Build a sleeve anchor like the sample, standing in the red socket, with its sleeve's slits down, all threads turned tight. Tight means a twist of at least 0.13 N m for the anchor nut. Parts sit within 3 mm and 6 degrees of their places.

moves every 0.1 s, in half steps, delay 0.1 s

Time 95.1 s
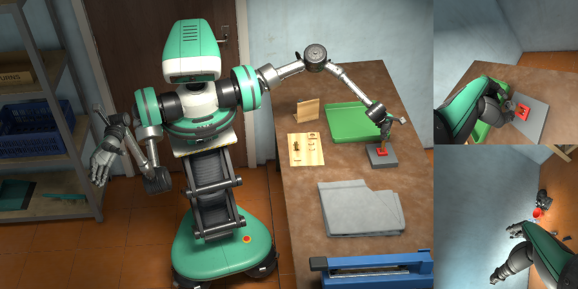C542 R397751513547483414423540450096t515488623i521606624m504606625r487607622l472604602e414833573 L647857643504600498451500413017t515476624i515430626m506456574r490460566l479461560e577783685

L495506504499452504500
hold
L496500501501498502500
hold
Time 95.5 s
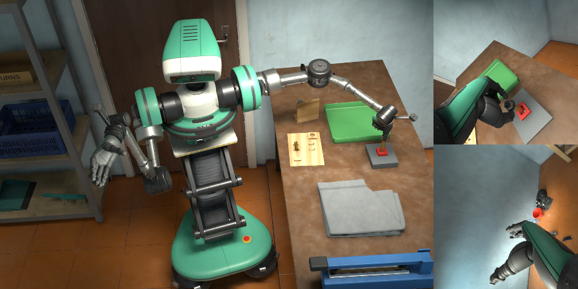C542 R397751513547483414423540450096t515488623i521606624m504606625r487607622l472604602e414833573 L647858644502600498480499402017t515476625i515430626m506456574r490460566l479461560e580798678

hold
L500500500500498500500t500495500i500506500
L500500500500492500500
L500498500500490500500t500495500i500506500
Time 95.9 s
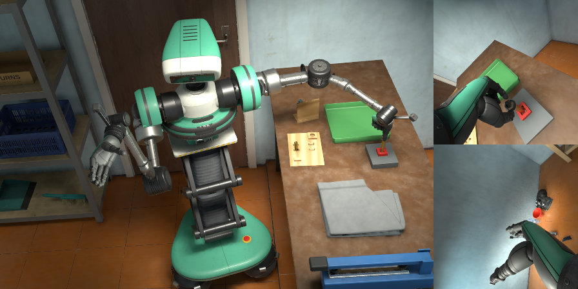C542 R397751513547483414423540450096t515488623i521606624m504606625r487607622l472604602e414833573 L647858644502600499482499402014t515474625i515433626m506456574r490460566l479461560e580798678

L498498501500488500500t500495500i500507500
Lt500496500i500506500
L498500501500496500500t500495500i501507500
L500500500500502500500t501496499i501505499
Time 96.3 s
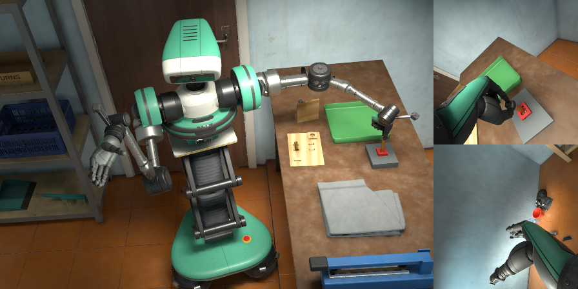C542 R397751513547483414423540450096t515488623i521606624m504606625r487607622l472604602e414833573 L647857644502600499488499401007t515470625i515439626m506456574r490460566l479461560e581801677

L500500500500512500500t501492497i502508497m500500498r500499498l500499498
L500500500500538500500t501487496i502512495m500500497r500500497l501500497
L500500500502572499500m500500497
L499500503502598499500i501513496m500500497r500500497l501500497
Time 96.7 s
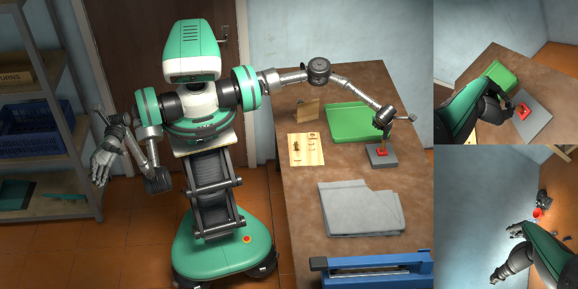C542 R398751513547483414423540450096t515488623i521606624m504606625r487607622l472604602e414833573 L647857644502600499471499404006t516469624i516440626m506456572r490460564l479461558e580796679

L497500503501606502500m500500497r500500497
L497498503501608502500m500500497l500500498
L498498501500608500500m500500497r500500497l500500498
L498498501500608500500
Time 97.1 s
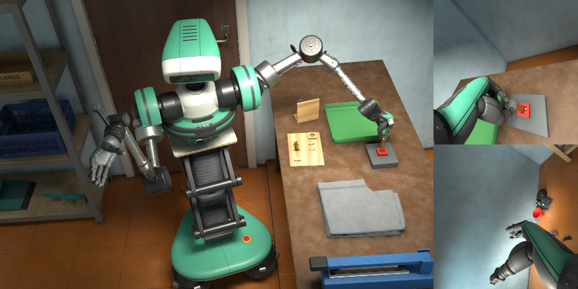C542 R397751513547482414423540450096t515488623i521606624m504606625r487607622l472604602e414833573 L647857644502600499413501451006t516469624i515440626m506456569r490460561l479461555e573774688

L497500499500610500500m500500497r500499497l500499498
L499500498500610500500
L501500496492596501500
L504498492481576507500m500500497r500499499l500499498
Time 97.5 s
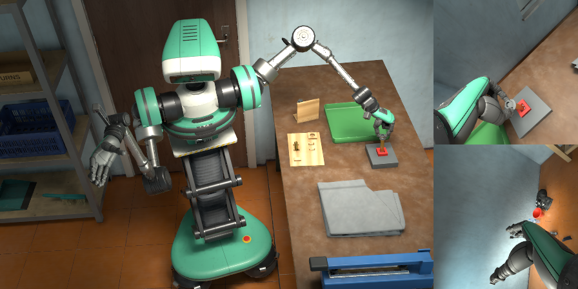C542 R397751513547482414423540450096t515488623i521606624m504606625r487607622l472604602e414833573 L646857644501600499403501525006t516469625i515440626m506456566r490459558l479460553e566766697

L503498490482574510500
L499502492493596505500
L499504496506622492500i502512496m500499499r499499499l500499499
L502506499510642480500
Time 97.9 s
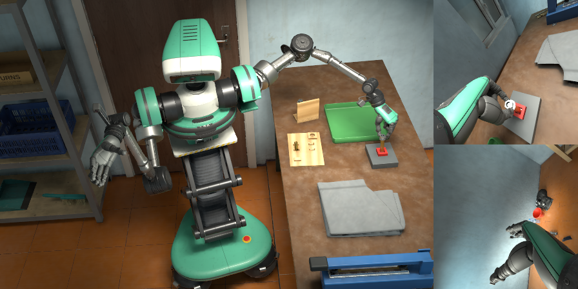C542 R397751514548482414423540450096t515488623i521606624m504606625r487607622l472604602e414833573 L646857644494600493433501574006t516469625i516440626m506456563r490459557l478459551e565784709

L504506501507638483500
L504504501504616492500
L502502499501570497500
L501502502500528500500
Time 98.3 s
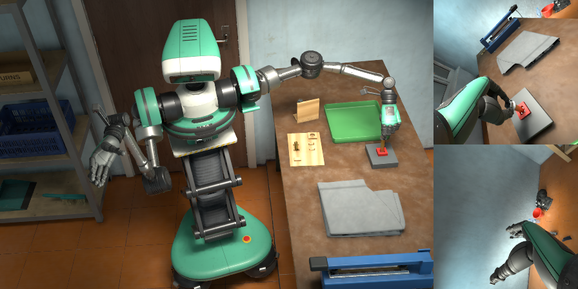C542 R397751513547483414423540450096t515488623i521606624m504606625r487607622l472604602e414833573 L647858643502600498514502599007t516469625i516441626m506455563r490458556l478458551e574799697

hold
hold
hold
hold
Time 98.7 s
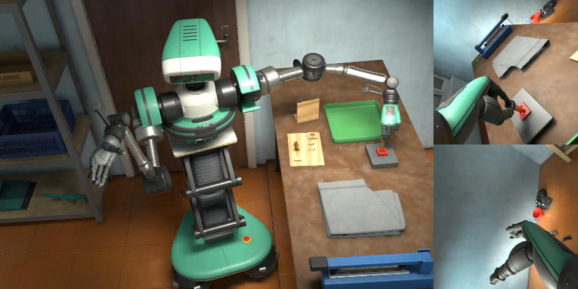C542 R397751513547482414423540450096t515488623i521606624m504606625r487607622l472604602e414833573 L646858644502600497520502598007t516469625i516440626m506455563r490458556l478458551e576799693

Lt499490497i501509497r500499500
Lt500497499i501503499
Lt500501500i500499500r500501500
L500502500502498499500i500499500r500501500
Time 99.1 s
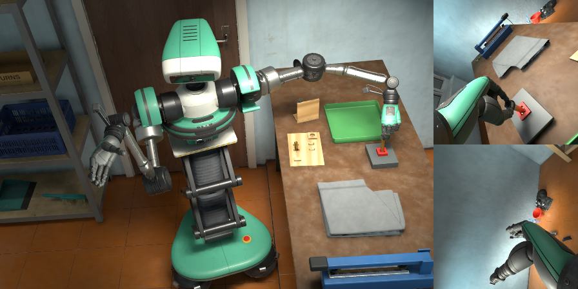C542 R397751513547482414423540450096t515488623i521606624m504606625r487607622l472604602e414833573 L646858644502600497520502598008t515470624i516440626m506455563r490457556l478458551e576799693

L500502500502492499500t500502500i499499500
L500500500502480499500t500503500i499498500
L501500502500444500500t500506500i499493500m500500502r500500501l500501501
L499500503498410501500i500492499m500499504r500502503l501503503
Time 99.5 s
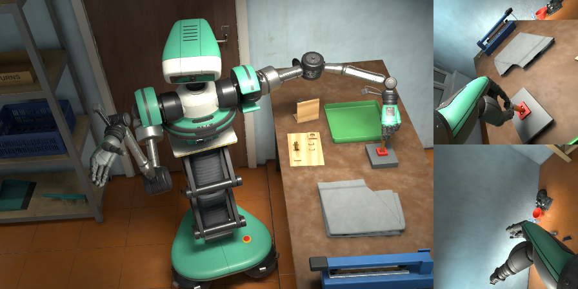C542 R397751513547483414423540450096t515488623i521606624m504606625r487607622l472604602e414833573 L647858644502600499509501600011t515473625i515437626m506455563r490458556l478458551e575799695

L497500503498398501500t500502500i500494500m500501505r500501506l500501504
L499498503498400501500i500498500m500502507r500501504l501502504
L500498500497412499500m500502506r500500503l501501505
L499498498497426499500m500501505r500500502l501501504
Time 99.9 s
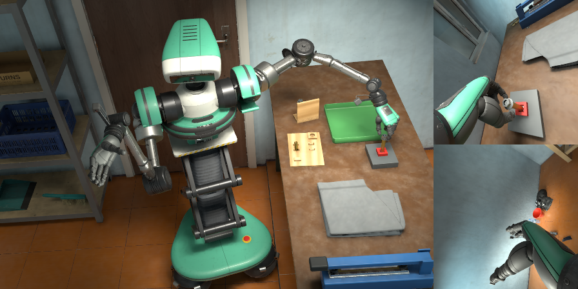C542 R397751514547482414423540450096t515488623i521606624m504606625r487607622l472604602e414833573 L647858644501600499443502582017t515476625i515430626m507456570r490460561l478461555e567791708

L500498500498434501500r500500502l500500503
L501500502498436501500m500500502r500500502l500500502e501410449
L498500501498436501500r500500502
L497502499498438501500r500500502e505446447
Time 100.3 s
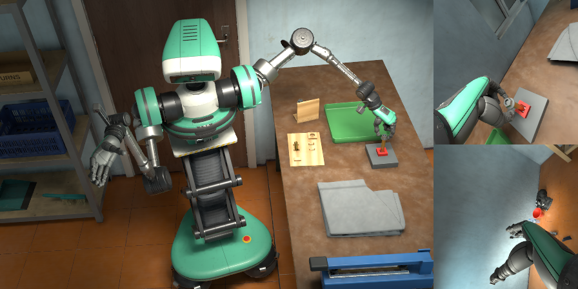C542 R397751513547482414423540450096t515488623i521606624m504606625r487607622l472604602e414833573 L647858644502600499412502548017t515476625i515431626m507457573r490460564l478461559e565774704

L499500498500428500500r500500502e507488472
L503498501500412500500
L503498503497398499500
L503498501497390499500
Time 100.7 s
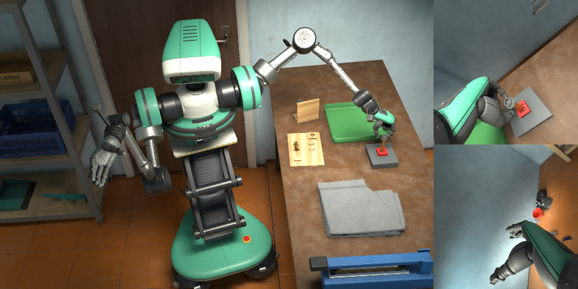C542 R397751513547482414423540450096t515488623i521606624m504606625r487607622l472604602e414833573 L646858644502600499400501495017t515476625i515431626m507457574r490460566l478461559e567768696

L502498499500384500500
L502498499500384500500
L500500500498384501500
L500500500498386501500
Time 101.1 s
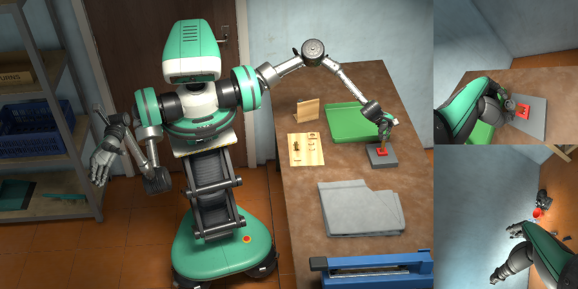C542 R397751513547483414423540450096t515488623i521606624m504606625r487607622l472604602e414833573 L647857643503600498434501425017t515476625i515431626m507457574r490460566l479461559e575778687

L496502501499408503500
L495506504499450504500
hold
hold
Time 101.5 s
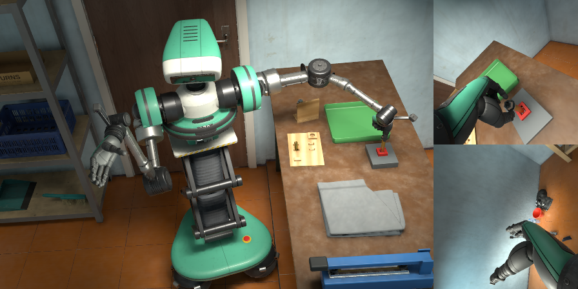C542 R398751513547483414423540450096t515488623i521606624m504606625r487607622l472604602e414833573 L647858644502600498481499402017t515476625i515431626m507457574r490460566l479461559e580797679

hold
hold
L500500500t500497500i500505500
L500498500t500494500i501507500
Li501507500
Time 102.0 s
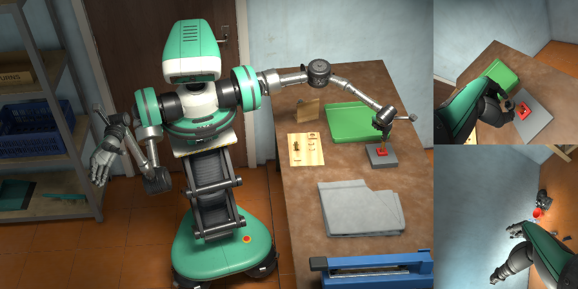C542 R397751513547483414423540450096t515488623i521606624m504606625r487607622l472604602e414833573 L647858644502600498481499402016t515475625i515431626m507457574r490460566l479461559e580798678

L500496500500498500500t500495500i501507500
Lt499495500i500507500
Lt500499499i500504499
Lt500495498i500506498r500500499
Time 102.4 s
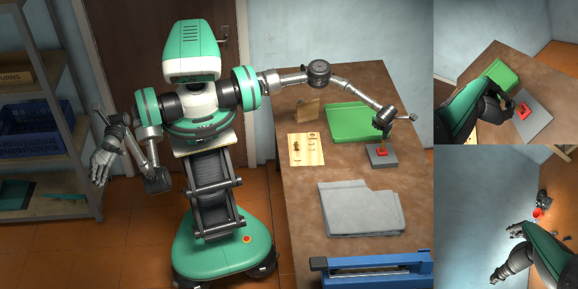C542 R397751513547482414423540450096t515488623i521606624m504606625r487607622l472604602e414833573 L647858644502600498481499402007t515470625i516439626m507457574r490460566l479461559e580798678

L500500500500508500500t501490497i501509496m500500497r500500497l501499498
L500500500500522500500t501486496i502511496
L500498500502554499500m500500497r500500497l501499497
L498500501502586499500m500500497r500500497
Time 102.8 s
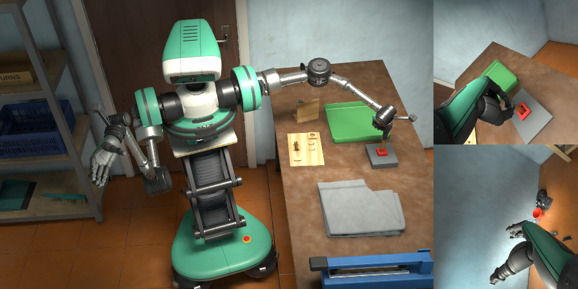C542 R397751513547483414423540450096t515488623i521606624m504606625r487607622l472604602e414833573 L647858644502600498475499403006t515470624i516440625m507457572r490460564l479461558e580795679

L497500503500602500500t501488497i502512496m500500497l500500498
L497498503501606502500t501489497m500500497r500500497l500500498
L498498501501606502500
L500498500500608500500m500500497r500499497l500499498
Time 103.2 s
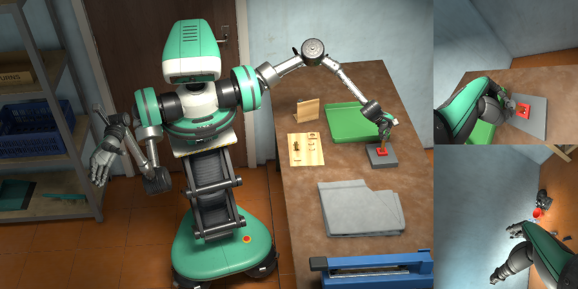C542 R397751513547482414423540450096t515488623i521606624m504606625r487607622l472604602e414833573 L647858644502600499420501440006t516469624i516440625m507457569r490460561l479460555e573775688

L499500498500608500500
L497500499500608500500t500488497m500500497r500499497l500499498
L499500496496600501500
L502500493484580503500m500499498r500499498l500499498
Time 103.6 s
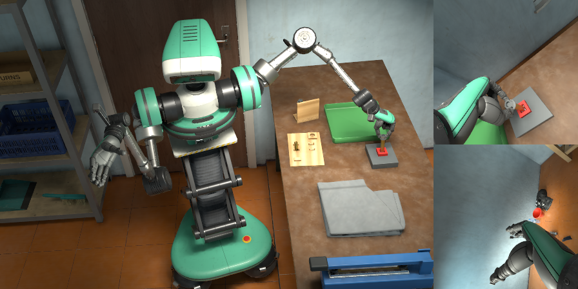C542 R397751513547482414423540450096t515488623i521606624m504606625r487607622l472604602e414833573 L646858644501600499401501512006t516469624i516440625m507456566r490459558l478459553e566767696

L503500490482572508500
L501502491491588505500
L499504498504614494500m500499499r499498499
L501506502510632482500
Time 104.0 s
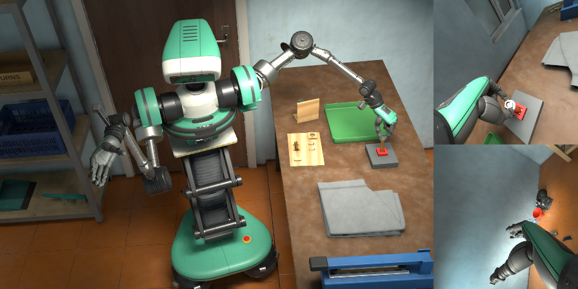C542 R397751513547482414423540450096t515488623i521606624m504606625r487607622l472604602e414833573 L646858643495600492423501564006t516469624i516440625m507455564r490458556l478458551e565783708

L502506499507630485500
L504504499504618492500
L502502499502588499500
L501502502502546499500
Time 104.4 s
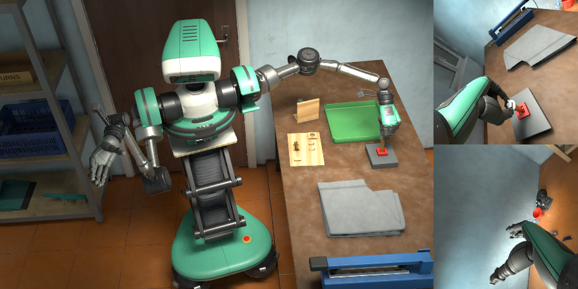C542 R397751513547482414423540450096t515488623i521606624m504606625r487607622l472604602e414833573 L647858644502600498500502600007t516469624i516440625m507455563r489457556l478458551e573798699

hold
hold
L501502502
L500500500500500500500
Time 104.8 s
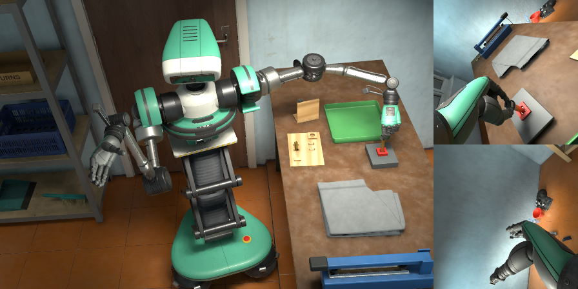C542 R397751513547482414423540450096t515488623i521606624m504606625r487607622l472604602e414833573 L646858644503600498520502598007t515469624i516440625m507455563r489457556l478458551e576800693

hold
hold
hold
hold
Lt500492498i501507498
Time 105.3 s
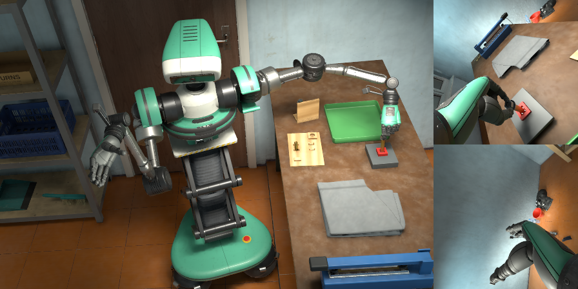C542 R397751513547482414423540450096t515488623i521606624m504606625r487607622l472604602e414833573 L646858644503600498520502598007t515469624i516440625m507455563r489457556l478458551e576800693

L500500500500498500500t500498500i500502500
L500500500500492500500t500501500i500499500
L500500500500480500500t500502500i500499500
L501502502500446500500t500502500i500498500
L501502502498412501500t501502500i500498500
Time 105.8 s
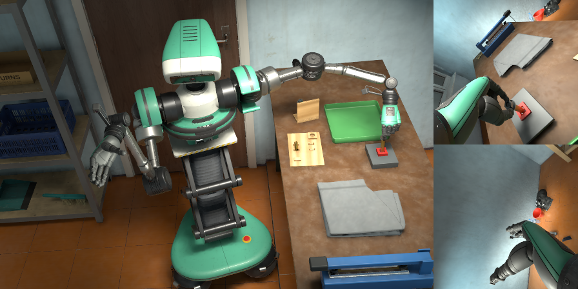C542 R397751513547483414423540450096t515488623i521606624m504606625r487607622l472604602e414833573 L647858643503600498513502599009t515471625i516439626m507455563r489457556l478458551e575799695

L499498503496398501500t500506500i499493500m500500502r500501502l500501501
L496498501496400501500t500505499i499492499m500502506r501504503l500500503
L498498501497412499500t500502500i500494500m500501504r500501505l500501503
L500498500497426499500i500498500m499501507r500501504l501502506
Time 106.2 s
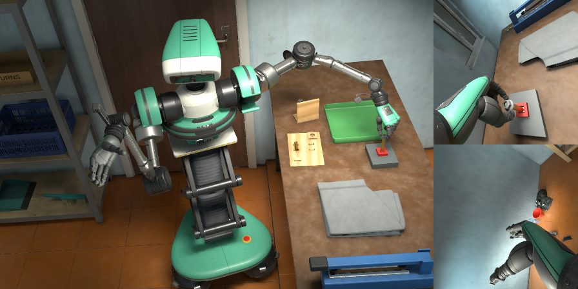C542 R397751514547482414423540450096t515488623i521606624m504606625r487607622l472604602e414833573 L647858644502600499450502587017t515476625i515433626m507455565r490458557l478459552e567791709

L500498500498432501500t500499500i500501500m499500505r500498505
L500500500498436501500m499500505r500501505l500500503
L500500500498438501500m500500502r500501504l500500502
L498500501498440501500m500500502
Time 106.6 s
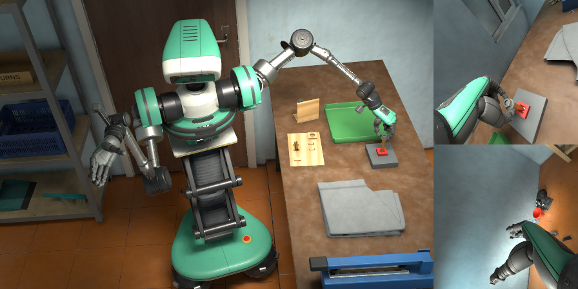C542 R397751513547483414423540450096t515488623i521606624m504606625r487607622l472604602e414833573 L647858644503600499415503553017t515475624i515431625m506456572r490459563l478461558e565774704

L498500501498430501500e508482470
L502498499498412501500r500500501l501500501
L504496501497398499500
L503498501498390501500
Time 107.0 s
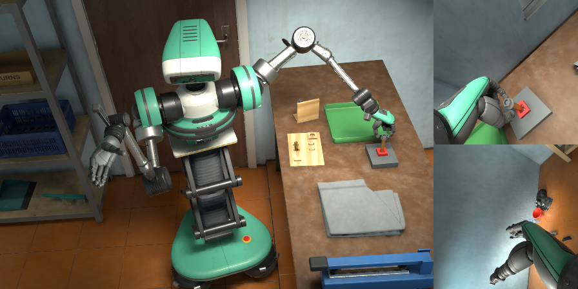C542 R397751513547483414423540450096t515488623i521606624m504606625r487607622l472604602e414833573 L646858643502600498400502505017t515475624i515431625m506457574r490460566l478461559e567768696

L503498501498386501500
L502500499498386501500
L502500499498386501500
L499500498497386503500
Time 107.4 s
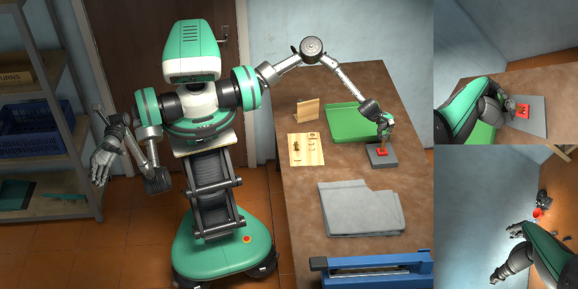C542 R397751513547483414423540450096t515488623i521606624m504606625r487607622l472604602e414833573 L647857643504600497425501433017t515475624i515431625m506457574r490460566l479461559e574778688

L496502501497404503500
L495504504499446504500
hold
hold
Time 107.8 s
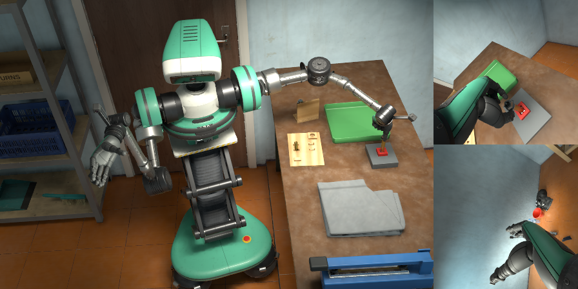C542 R398751513547483414423540450096t515488623i521606624m504606625r487607622l472604602e414833573 L647858643503600497479498402017t515475624i515431625m506457574r490460566l479461559e580797679

L496500501500500500500
hold
hold
L499500498500498500500t500496500i500505500
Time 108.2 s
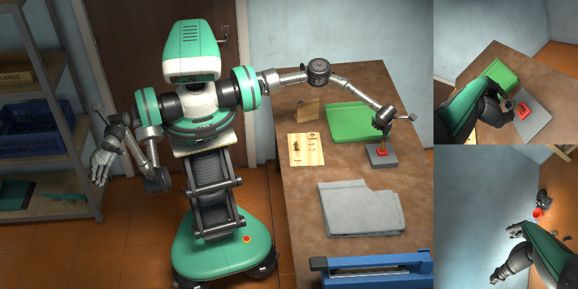C542 R397751513547482414423540450096t515488623i521606624m504606625r487607622l472604602e414833573 L647858644503600498480498402017t515475624i515431625m506457574r490460566l479461559e580797679

L499500498500494500500
L500500500500492500500t500496500i500505500
L501500502500490500500t499496500i500505500
L500500500500492500500i500505500
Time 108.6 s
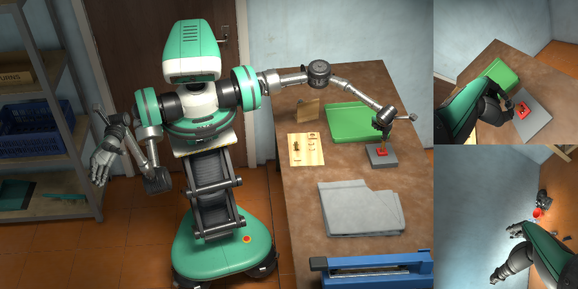C542 R397751513547483414423540450096t515488623i521606624m504606625r487607622l472604602e414833573 L647858644503600498483498401011t515472624i515435625m506457574r490460566l479461559e580799678

Lt500497500i501505500
L500498500500502500500t501500500i500502500
L498500501500510500500t501495499i501505499m500500499r500500499
L501500502500534500500t501491497i501509497m500500497r500500497l500500497
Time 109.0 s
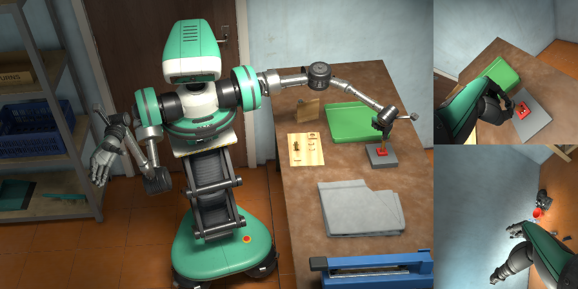C542 R397751513547483414423540450096t515488623i521606624m504606625r487607622l472604602e414833573 L647858644503600498486498401008t515470625i516438626m506456574r490460566l479461559e580800677

L501500502502570499500t501488497i502511496
L499500503502596499500m500500497r500500497l501500497
L497498503502606499500t500488497i502512496m500500497r500500497l501499498
L496498501501608502500m500500497l501499498
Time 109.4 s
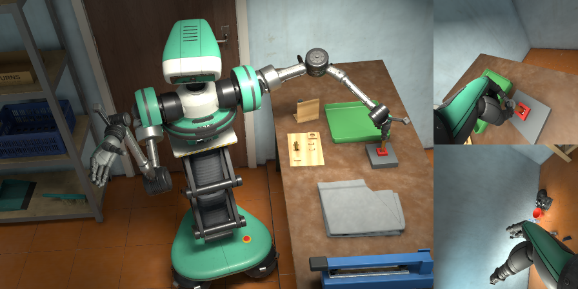C542 R397751513547482414423540450096t515488623i521606624m504606625r487607622l472604602e414833573 L647858643503600498446500416006t516469624i516440625m506456571r490460563l479461557e577784684

L498498501502608499500m500500497r500500497l500500498
L500498500502608499500t500489497m500500497r500500497l500500498
L500498500500610500500
L497500499500610500500m500500497r500499497l500499498
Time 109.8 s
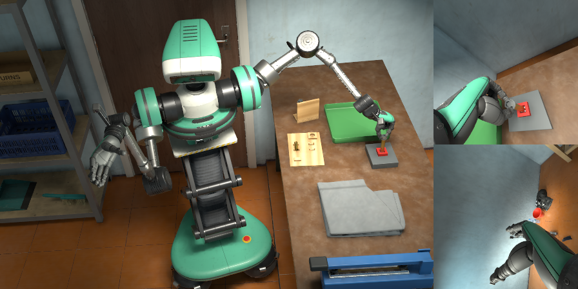C542 R397751513547482414423540450096t515488623i521606624m504606625r487607622l472604602e414833573 L646858644502600499403502477006t516469624i516439625m506456568r490460560l479460554e569769693

L499500496492596501500
L503498490480574505500m500500497l500499498
L504498488480572509500
L499500492493592505500m500499498r500499499l500499499
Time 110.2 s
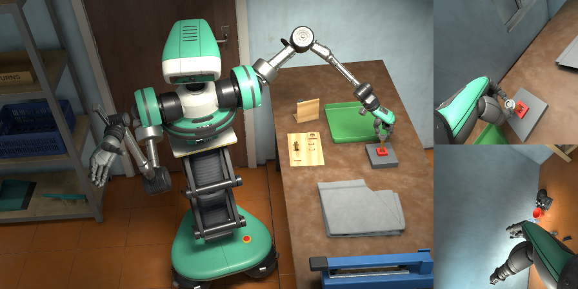C542 R397751513547482414423540450096t515488623i521606624m504606625r487607622l472604602e414833573 L646858643499600493409502541006t516469624i516440625m506456565r490459557l478459552e565771702

L497504497506620492500
L501506502512640479500
L504506501508638480500r499499499
L504506499502620489500
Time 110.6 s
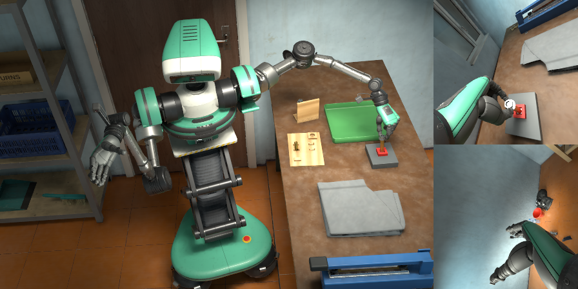C542 R397751514547482414423540450096t515488623i521606624m504606625r487607622l472604602e414833573 L646858644498600497463503593006t516469624i516440625m506455563r490458556l478458551e569795707

L504504499501574496500
L503502501502532499500
hold
hold
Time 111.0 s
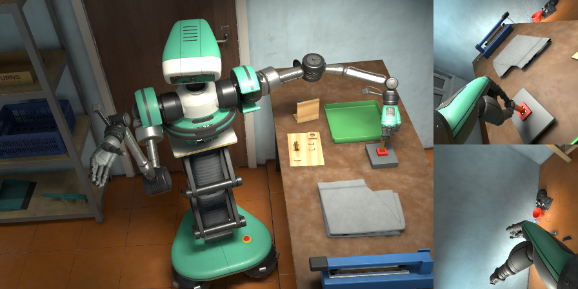C542 R397751513547483414423540450096t515488623i521606624m504606625r487607622l472604602e414833573 L647859643503600497520502598006t516469624i516440625m506455563r490458556l478458551e576800693

hold
hold
Lt499491497i501509497r500499500
L501504502502496499500t500497499i501503499
L501504502500492500500t500501500i500499500r500501500
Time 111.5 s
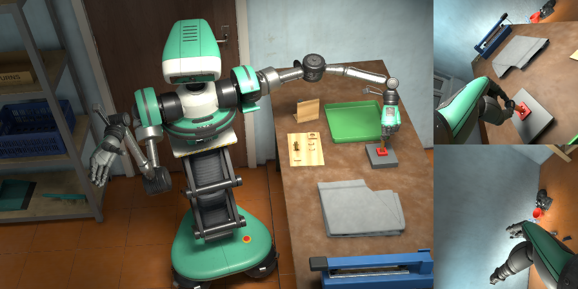C542 R397751513547483414423540450096t515488623i521606624m504606625r487607622l472604602e414833573 L647859643502600497520502598006t516469624i516440625m506455563r490458556l478458551e576800693

L501502502500480500500r500501500
L501504502500444500500t500502500i499498500
L499504503501410502500t501502500i500498500
L497502503498398501500t501505500i500494500m500500501r500500501l500500501
